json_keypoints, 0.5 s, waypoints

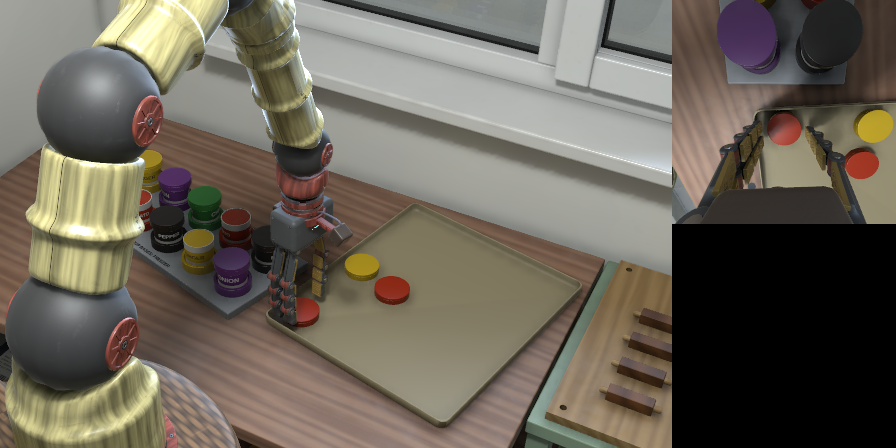R 520 183 44, -1 -1 -100, 100 8 -1, 68. Base. Camera -318 -705 1117, 57 56 -60, 71 -70 2
{"arm": {"points": [521.9, 184.2, 164.5, 476.6, 179.6, 45.1, 564.2, 186.7, 43.9]}, "base": [0.0, 0.0, 0.000]}

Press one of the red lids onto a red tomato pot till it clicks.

{"arm": {"points": [522.9, 183.8, 157.7, 479.1, 179.4, 38.2, 563.7, 186.2, 37.1]}, "base": [0.0, 0.1, 0.000]}
